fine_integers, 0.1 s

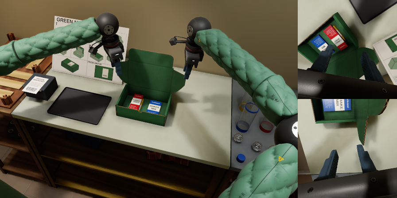R 877 -181 246, 0 7 -100, 97 22 1, 40. L 820 118 232, 4 -10 -99, 73 68 -4, 58. Base. Camera 44 -240 896, 68 18 -71, 29 -96 4
87722,-18081,24616,-19266,-24176,-866,3966,81995,11798,23167,12159,28114,-1221,5762,0,0,0

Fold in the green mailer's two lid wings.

89243,-16701,24680,-20172,-23572,-611,3966,83837,13175,24714,15637,26111,-1513,5762,-2,8,-1
